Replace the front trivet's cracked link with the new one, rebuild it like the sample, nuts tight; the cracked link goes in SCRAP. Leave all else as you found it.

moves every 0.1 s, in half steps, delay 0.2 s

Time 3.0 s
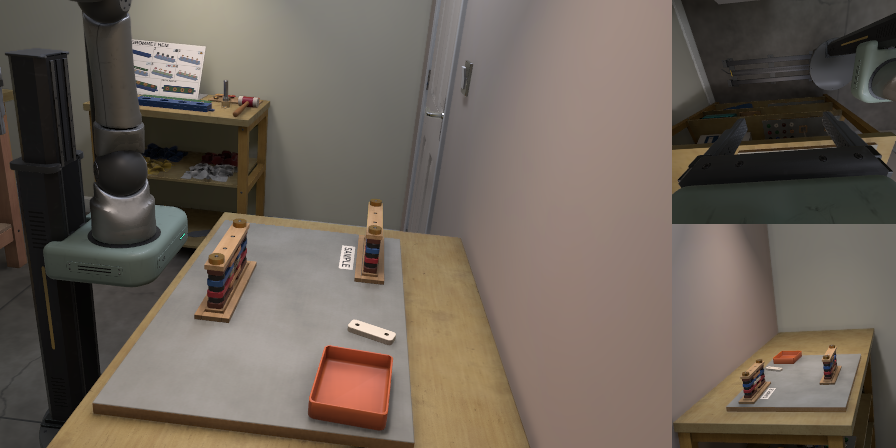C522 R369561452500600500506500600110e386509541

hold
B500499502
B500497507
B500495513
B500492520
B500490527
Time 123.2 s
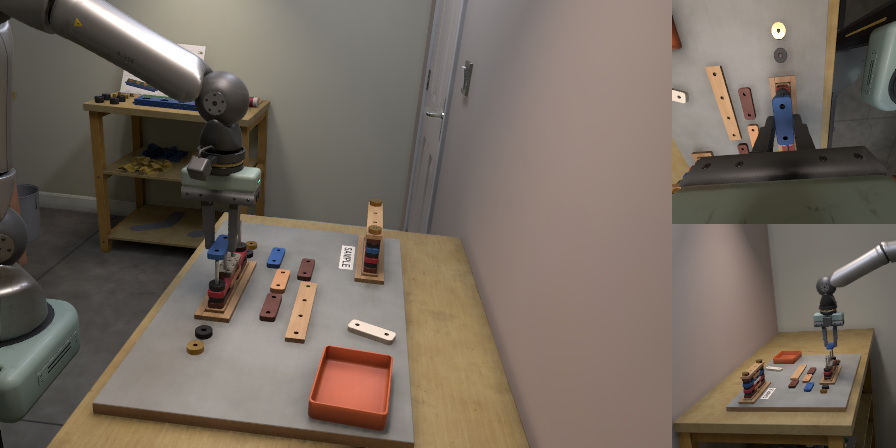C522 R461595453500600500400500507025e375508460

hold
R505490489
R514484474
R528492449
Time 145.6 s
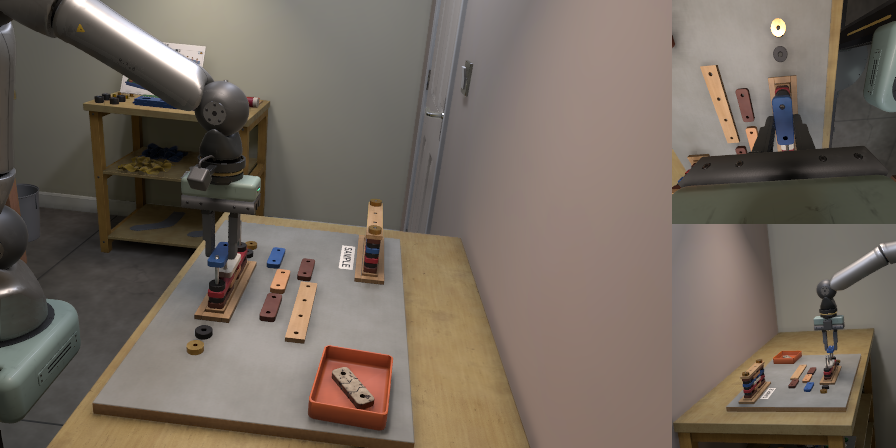C522 R461600453500600500400500507025e377508460

R500538500
R500542500
R500532500
R500518500
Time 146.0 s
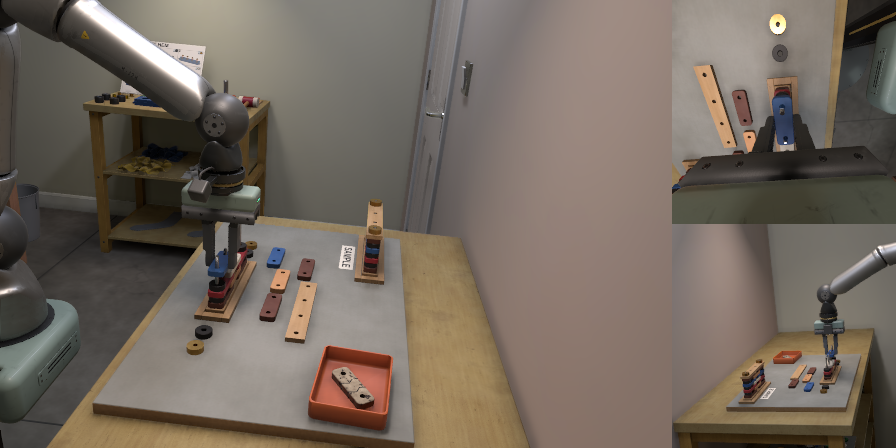C522 R461606453500600500400500507025e380509461

hold
hold
R498502499499502502512
hold
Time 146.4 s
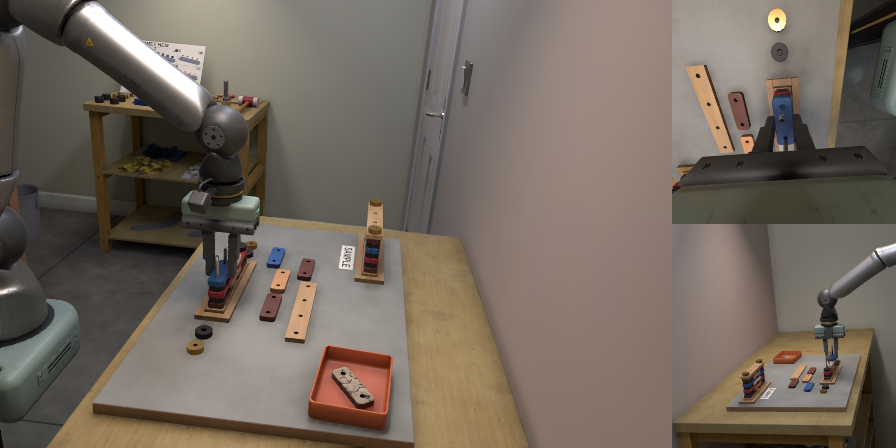C522 R461608453500600501400500507025e381509462

hold
hold
R500490500
R500470500
R506452511
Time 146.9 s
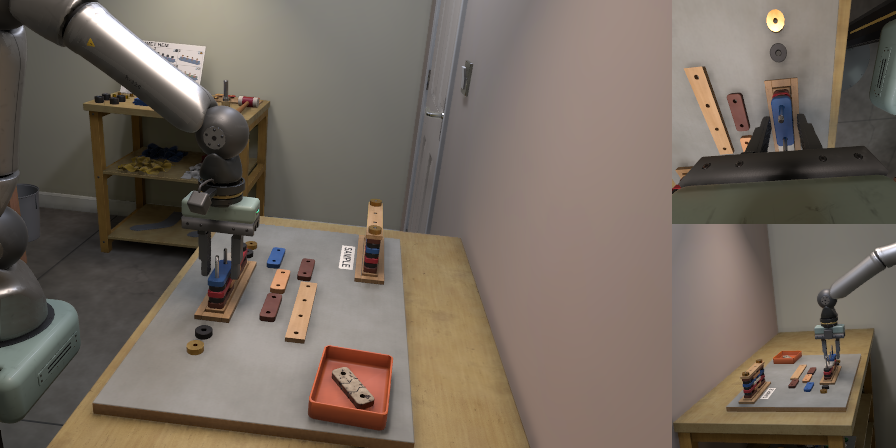C522 R461608453499600500400499508037e380509462

R516440533
R525446557
R530464575
R536482585
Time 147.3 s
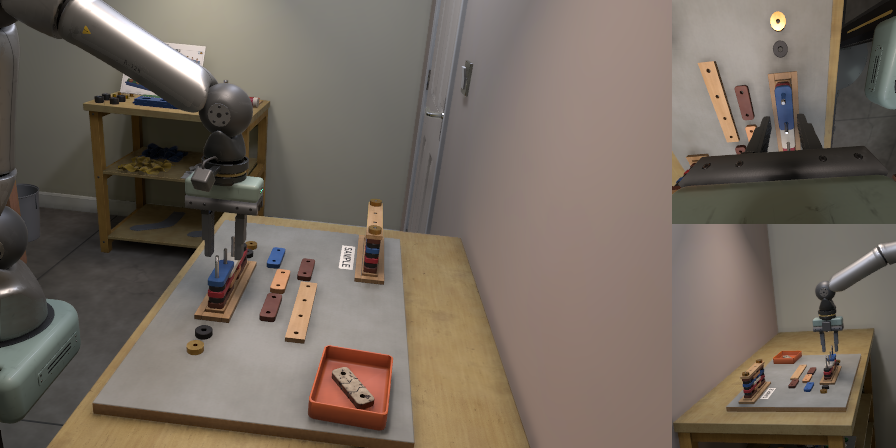C522 R463597458500600500400500508037e378509462

R538492590
R536502589
R536508589
R535518586
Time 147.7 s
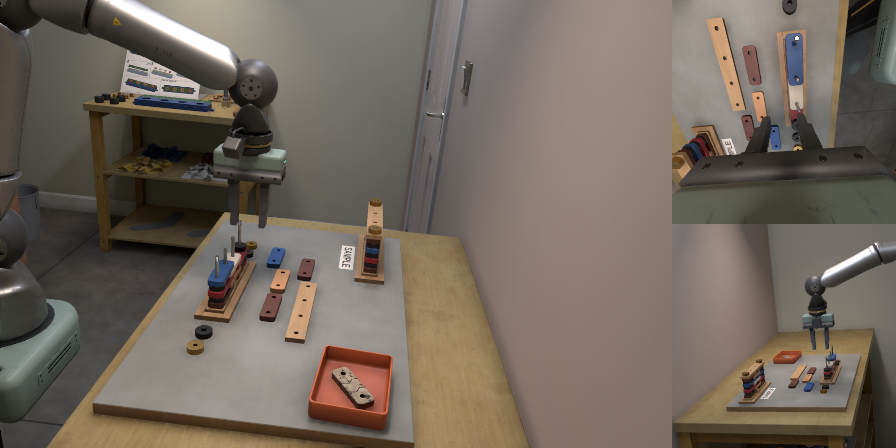C522 R471593477499600500400499508037e386510469

R533532583
R527554563501498498500
R515578531
R503578508
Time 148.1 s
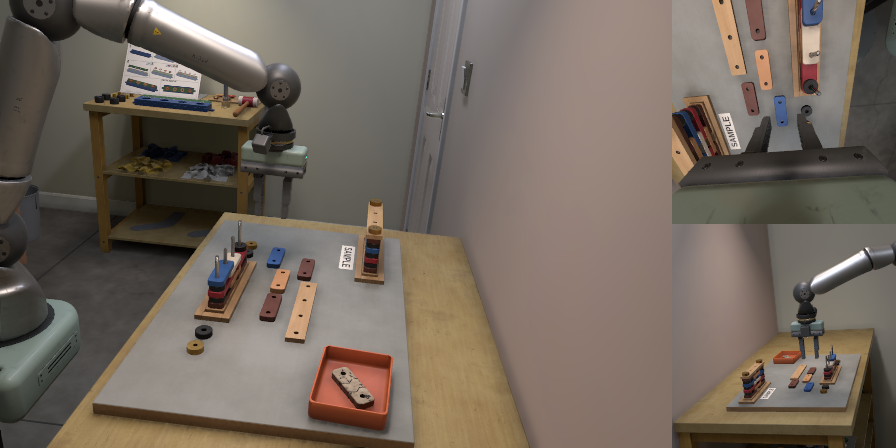C522 R478599496499600500400499508037e395514478

R500560500
R499538497
hold
R500502500
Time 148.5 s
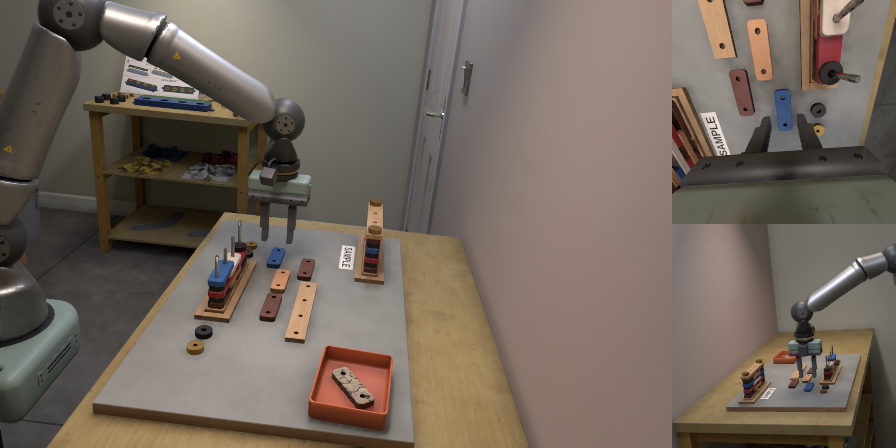C522 R479614498500600500400500507037e399517481

hold
R500500500
R498508499
R500520500
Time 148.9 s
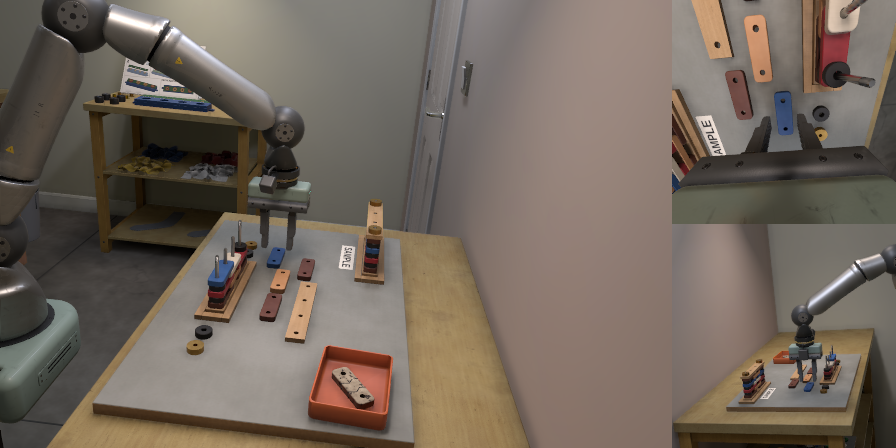C522 R479615498500600500400500507037e399517481

R500528500
R500528500
R500520500
hold
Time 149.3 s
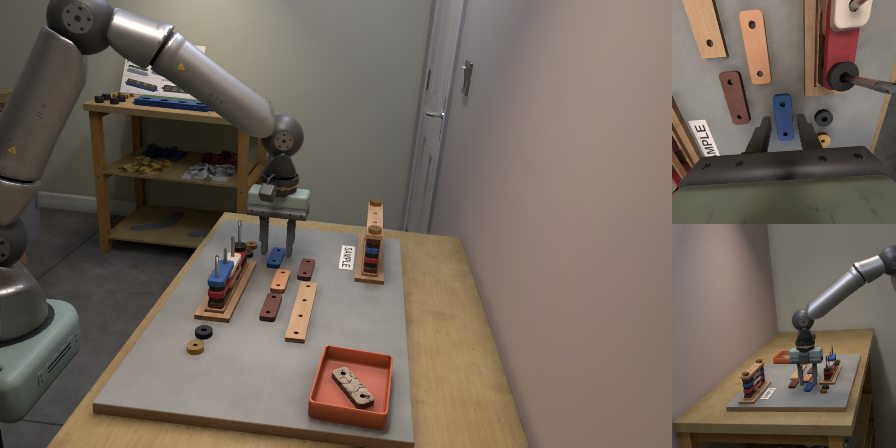C522 R479620498500600500400500507037e401518482

R500502500
R500500500500502500485
hold
hold
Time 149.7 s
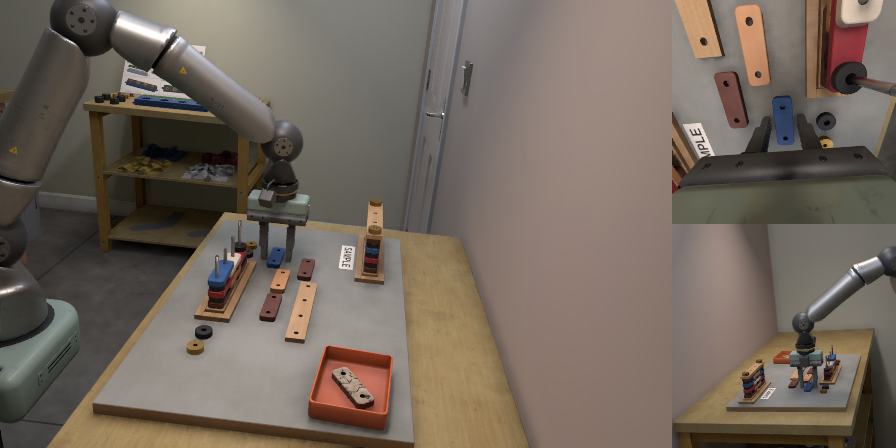C522 R479622498500600500400500508025e402518483

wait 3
R500476500
R500448500
R500418500
R497402497
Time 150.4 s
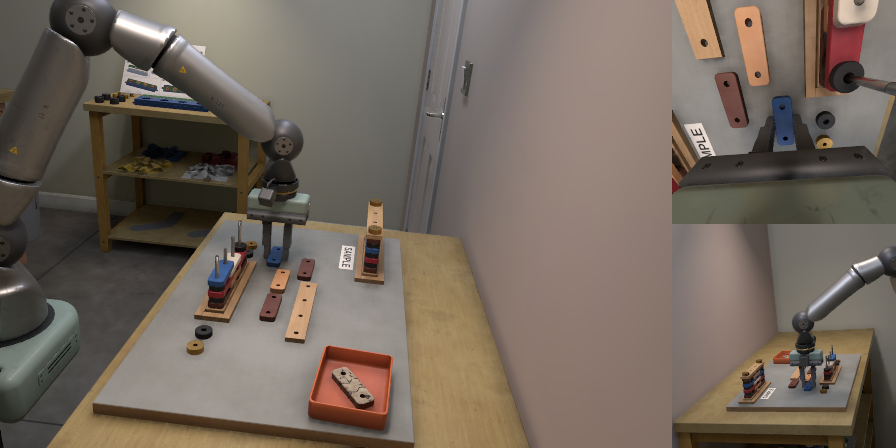C522 R479618498500600500400500508025e400517481

R480408476
R461426451
R445454433
R438480424
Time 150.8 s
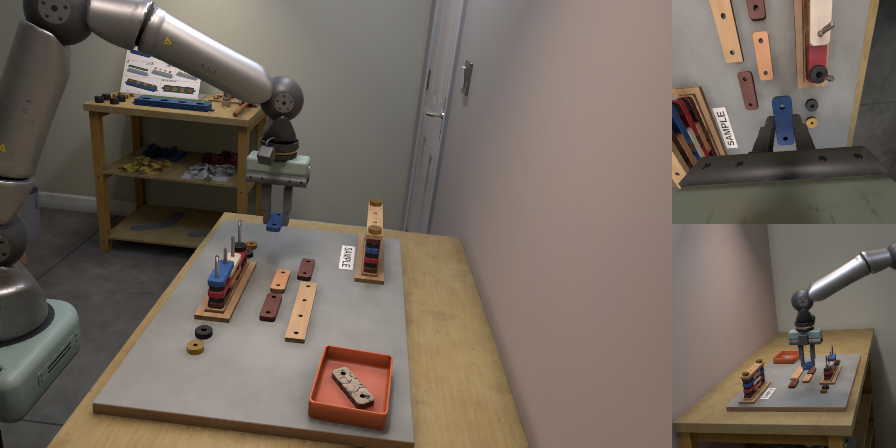C522 R476598494500600500400500508025e390512474

R446500434
R463510455
R481510478
hold
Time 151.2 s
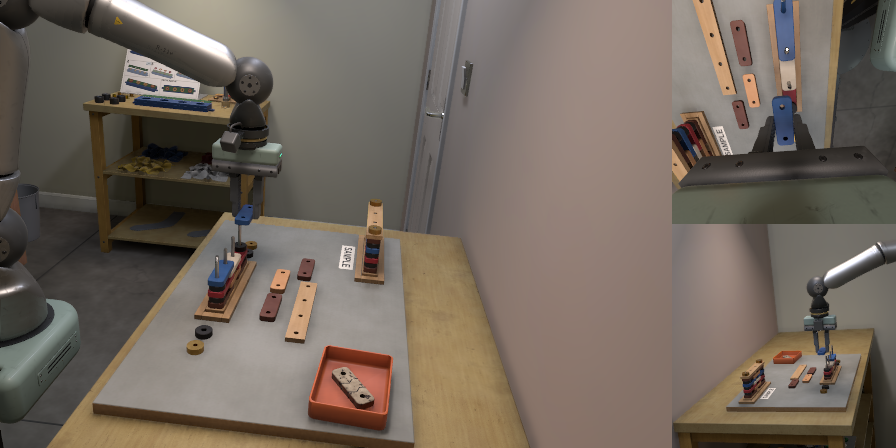C522 R464595479500600500400500508025e378509464

hold
hold
hold
R500504500
R500510500
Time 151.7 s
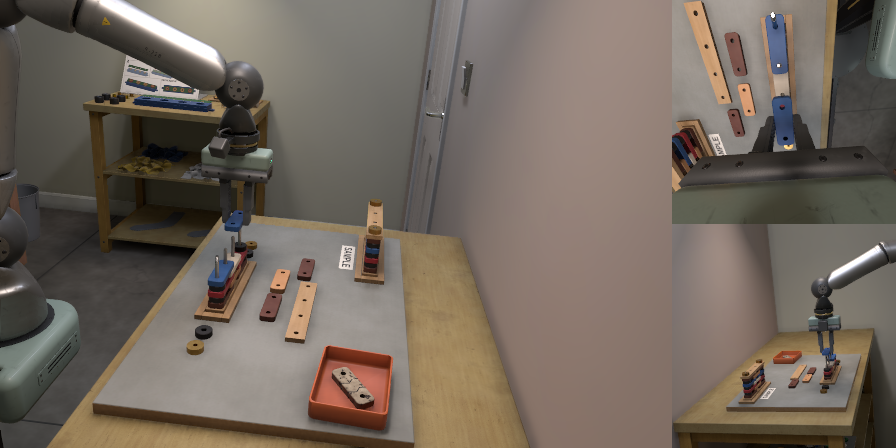C522 R463595477500600500400500508025e378509464

R500516500
R500518500
R500516500
hold
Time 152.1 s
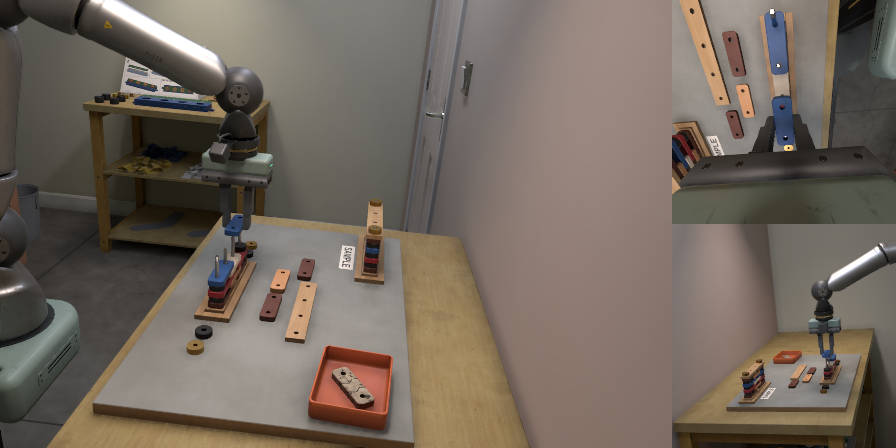C522 R463599477500600500400500508025e379509464

R501502498
hold
hold
R499520502
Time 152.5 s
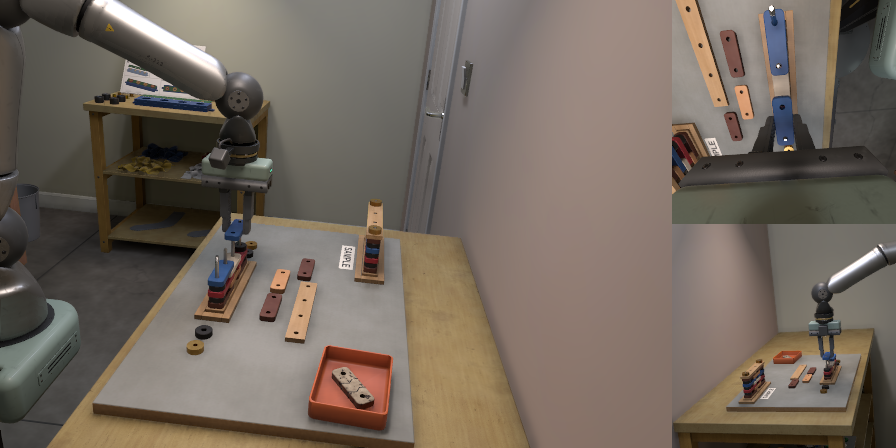C522 R463600477500600500400500508025e379509465

R500540500
R500542500
R500532500
R500518500
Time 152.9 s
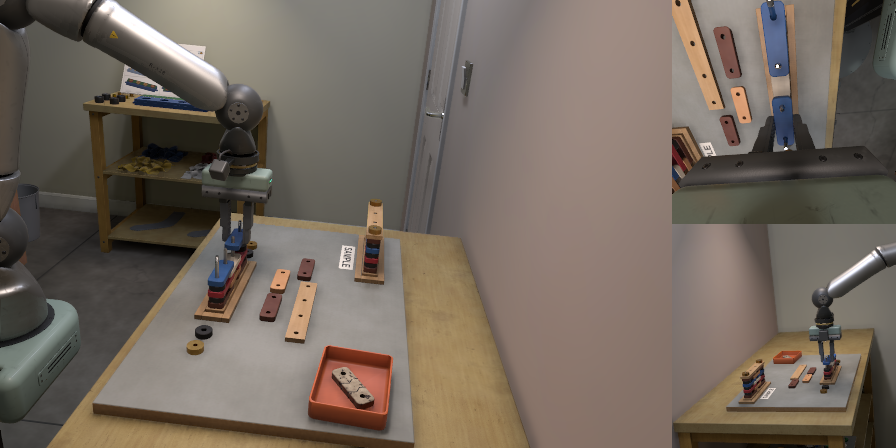C522 R463606477500600500400500508025e382509466

hold
hold
R500502500500498500512
hold
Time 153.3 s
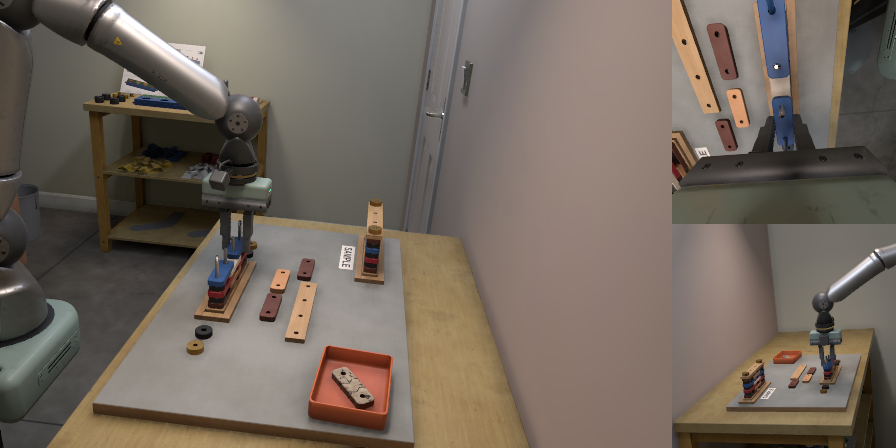C522 R463608477500600500400500508025e382509467

R500500500500500500500
hold
R500490504
R501472513
R504468539
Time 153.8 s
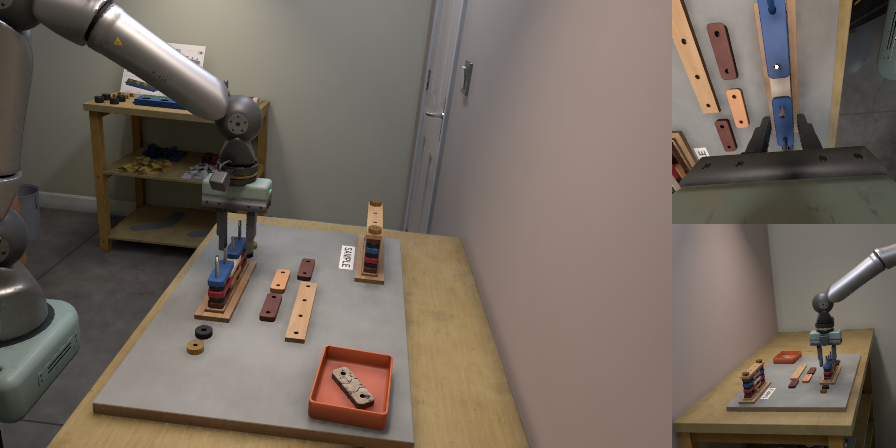C522 R463608477500600500400500507037e382509467

R506478575
R506504593
R507536587
R506554560
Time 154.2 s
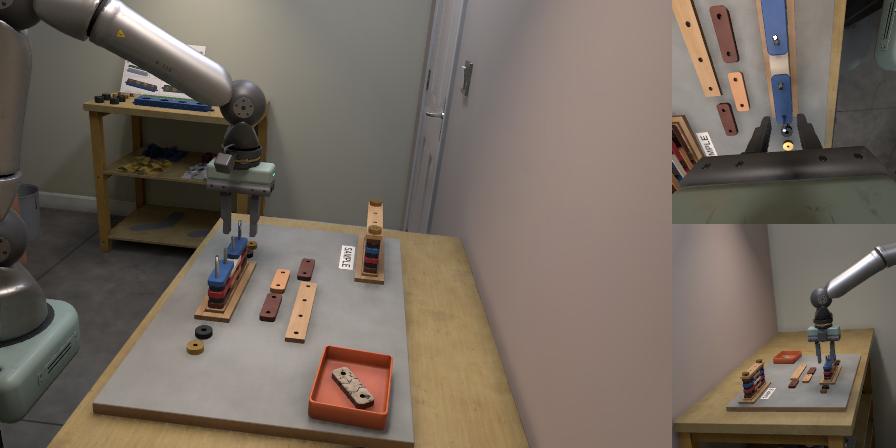C522 R464603489500600500400500507037e383510470

R502554525
R500540504
R500518500
hold
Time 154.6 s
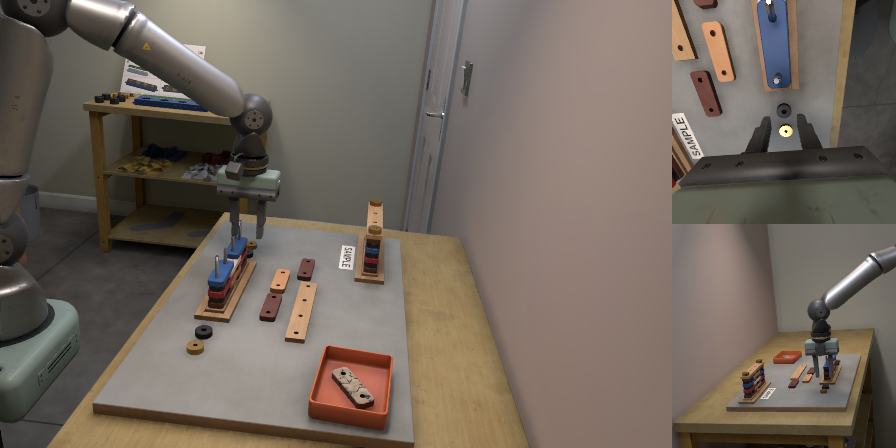C522 R464614500500600500400500507037e389512476

hold
hold
R500514500
R500528500
